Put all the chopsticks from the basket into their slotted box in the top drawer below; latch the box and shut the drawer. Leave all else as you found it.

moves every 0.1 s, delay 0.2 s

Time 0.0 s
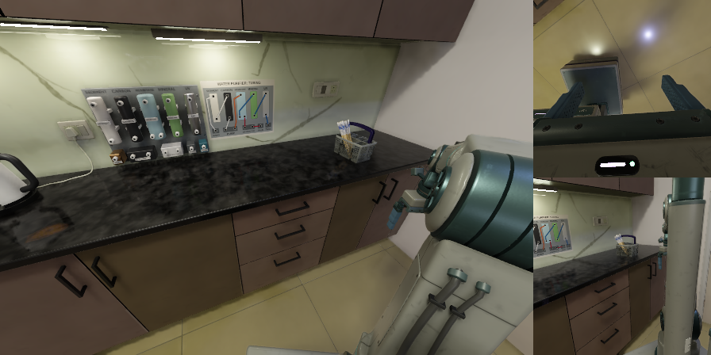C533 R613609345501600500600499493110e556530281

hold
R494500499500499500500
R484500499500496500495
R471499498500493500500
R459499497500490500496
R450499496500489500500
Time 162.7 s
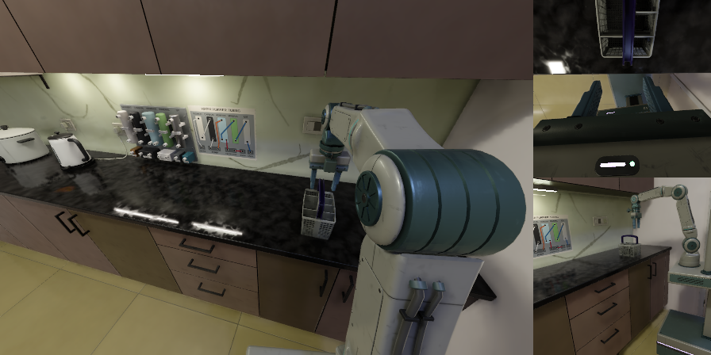C533 R548589369500600500599500483058e538529282

hold
hold
hold
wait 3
R500501500
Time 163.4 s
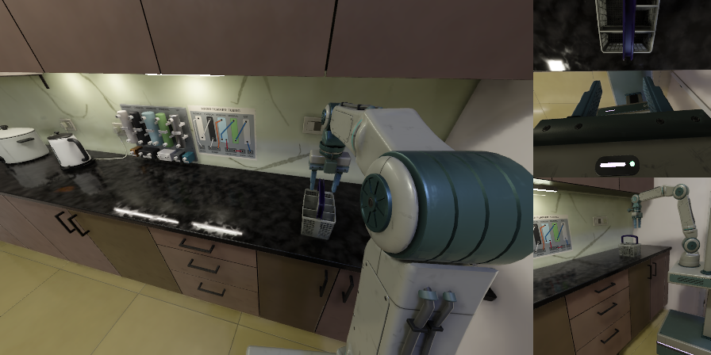C533 R548589368500600500599500483058e538529281

hold
hold
hold
hold
hold
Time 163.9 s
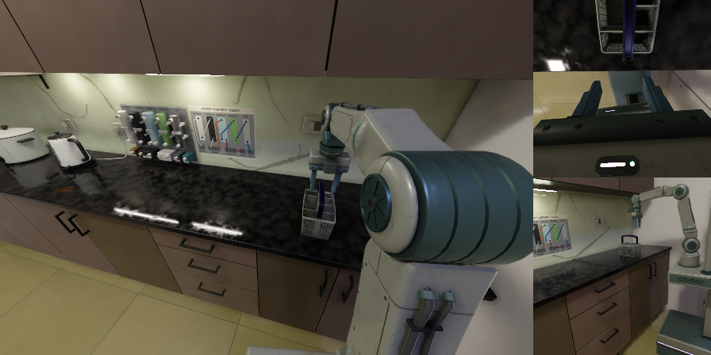C533 R547589368500600500599500483058e538529282

hold
hold
hold
hold
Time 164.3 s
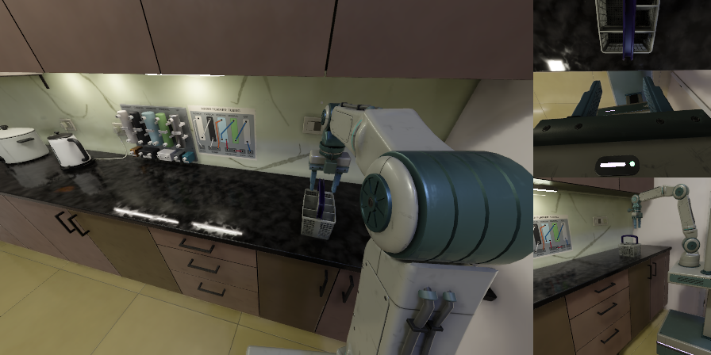C533 R547589368500600500599500483058e538529282

hold
hold
hold
hold
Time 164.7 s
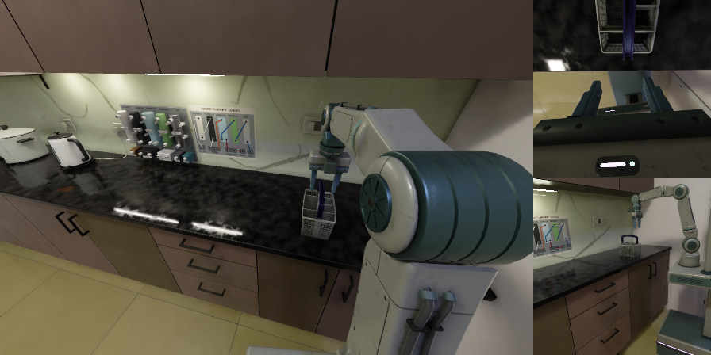C533 R547589368500600500599500483058e538529282

done
